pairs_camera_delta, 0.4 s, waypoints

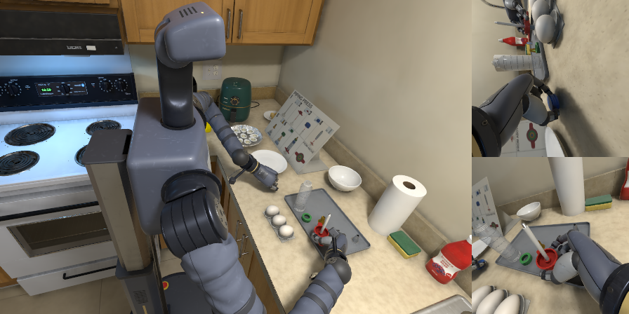R 319 283 928, -34 -6 94, 93 -15 32, 31, tips 16 15 125, 16 77 125, 6 45 63, -10 43 56, -22 42 51. L 166 128 1153, 43 33 84, -69 -49 54, 20, tips 15 -23 124, 16 -71 125, 6 -45 63, -10 -43 56, -22 -42 51. Base. Camera 1719, 9 -79 -61

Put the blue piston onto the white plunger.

R: position x=+0 y=+1 z=+1 rotation rx=-0.1 ry=+0.0 rz=+0.0 grip=-15 thumb thumb_x=+0 thumb_y=+21 thumb_z=-4 index index_x=+1 index_y=-22 index_z=-5 ring ring_x=+0 ring_y=+0 ring_z=+0 little little_x=+1 little_y=-1 little_z=+1 | L: position x=+0 y=+3 z=+3 rotation rx=+1.5 ry=+1.2 rz=-0.5 grip=-15 thumb thumb_x=+1 thumb_y=-16 thumb_z=-4 index index_x=+2 index_y=+16 index_z=-4 middle middle_x=+0 middle_y=+1 middle_z=+1 ring ring_x=+0 ring_y=+0 ring_z=+0 little little_x=+0 little_y=+0 little_z=+0 | base forward=+0 left=+0 turn_left=+0.0
